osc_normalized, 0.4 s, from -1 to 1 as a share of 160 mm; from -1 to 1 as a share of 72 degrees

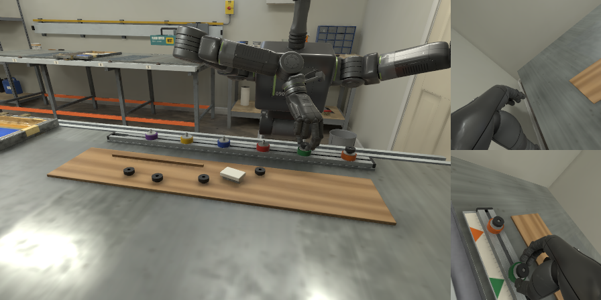R 472 42 46, 1 0 -100, 84 54 0, 30, tips 15 24 124, 24 70 125, 6 69 125, -10 40 66, -22 39 59. L 504 382 333, 0 0 -100, -100 0 0, 96, tips 15 12 123, 21 -106 124, 4 -106 125, -13 -107 122, -28 -104 102. Base. Camera 1186 -51 337, -89 -17 -42, -20 98 2

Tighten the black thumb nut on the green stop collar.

[-0.002, 0.004, 0.001, 0.000, 0.000, 0.000, 0.40, -0.001, 0.018, 0.000, 0.000, -0.017, -0.001, 0.000, -0.019, 0.000, 0.000, 0.000, 0.000, 0.000, 0.000, 0.000, 0.000, 0.004, -0.001, 0.000, 0.000, 0.000, -1.00, 0.000, 0.000, 0.000, 0.000, 0.000, 0.000, 0.000, 0.000, 0.000, 0.000, 0.000, 0.000, 0.000, 0.000, 0.000, 0.000, 0.000, 0.000]
